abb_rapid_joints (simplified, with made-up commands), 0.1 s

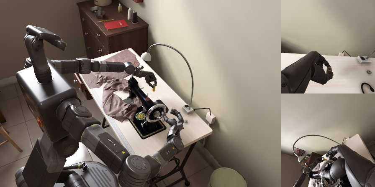R joints 56 85 -84 99 21 33 154, 457 -322 1039, 17 99 0, 95 -16 -26, 43, tips 15 18 124, 24 76 125, 6 76 125, -10 40 66, -21 39 60. L joints 63 14 -71 41 76 -25 38, 697 51 853, 9 -63 -77, -99 -14 0, 6, tips 16 -32 124, 16 -60 125, 7 -45 62, -10 -43 56, -22 -42 51. Torso joints 338. Base. Camera -204 -904 1967, 47 57 -67, 77 -63 0
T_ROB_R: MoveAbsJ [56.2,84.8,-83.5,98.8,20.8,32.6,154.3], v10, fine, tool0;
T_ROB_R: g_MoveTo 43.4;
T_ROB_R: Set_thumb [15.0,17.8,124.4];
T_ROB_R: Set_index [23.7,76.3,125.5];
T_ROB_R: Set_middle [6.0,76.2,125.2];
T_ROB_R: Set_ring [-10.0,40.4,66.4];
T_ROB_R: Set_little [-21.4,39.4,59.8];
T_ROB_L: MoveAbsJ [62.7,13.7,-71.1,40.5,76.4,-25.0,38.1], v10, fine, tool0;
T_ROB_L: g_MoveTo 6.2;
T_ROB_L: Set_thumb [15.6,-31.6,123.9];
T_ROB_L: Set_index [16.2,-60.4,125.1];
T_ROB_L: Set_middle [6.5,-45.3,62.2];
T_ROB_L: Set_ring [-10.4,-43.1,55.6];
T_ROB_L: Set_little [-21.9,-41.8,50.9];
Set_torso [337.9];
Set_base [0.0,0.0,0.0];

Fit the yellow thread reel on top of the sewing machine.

T_ROB_R: MoveAbsJ [54.1,81.4,-82.5,100.7,25.0,27.9,148.4], v200, fine, tool0;
T_ROB_R: g_MoveTo 43.7;
T_ROB_R: Set_thumb [15.2,17.7,124.4];
T_ROB_R: Set_index [23.6,76.4,125.4];
T_ROB_R: Set_middle [6.0,76.3,125.2];
T_ROB_R: Set_ring [-10.0,40.4,66.5];
T_ROB_R: Set_little [-21.4,39.7,59.9];
T_ROB_L: MoveAbsJ [64.2,20.6,-73.5,56.7,67.3,-29.5,52.0], v800, fine, tool0;
T_ROB_L: g_MoveTo 0.0;
T_ROB_L: Set_thumb [16.8,-41.4,121.0];
T_ROB_L: Set_index [16.7,-51.4,122.1];
T_ROB_L: Set_middle [6.5,-45.4,62.2];
T_ROB_L: Set_ring [-10.6,-43.4,55.4];
T_ROB_L: Set_little [-21.5,-41.7,50.9];
Set_base [0.1,0.1,0.0];
